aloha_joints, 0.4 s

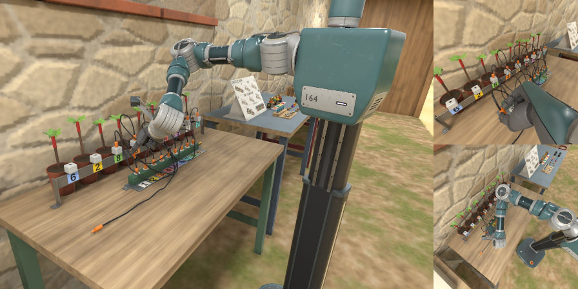R joints 70 80 -104 119 -143 104 16, 369 -488 200, 45 -44 -78, -70 -71 0, 1, tips 15 36 124, 16 59 125, 7 45 62, -11 43 56, -22 41 51. Torso joints 829. Base. Camera 769 271 558, -68 -64 -37, -70 71 6
[1.223, 1.403, -1.818, 2.071, -2.495, 1.808, 0.283, 0.01, 0.015, 0.036, 0.124, 0.016, 0.059, 0.125, 0.007, 0.045, 0.062, -0.011, 0.043, 0.056, -0.022, 0.041, 0.051, 0.829, 0.000, 0.000, 0.000]

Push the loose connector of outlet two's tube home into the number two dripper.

[1.223, 1.404, -1.819, 2.073, -2.496, 1.808, 0.283, 0.00, 0.015, 0.045, 0.122, 0.018, 0.049, 0.122, 0.007, 0.045, 0.062, -0.011, 0.044, 0.056, -0.021, 0.041, 0.051, 0.829, 0.054, 0.014, 0.000]
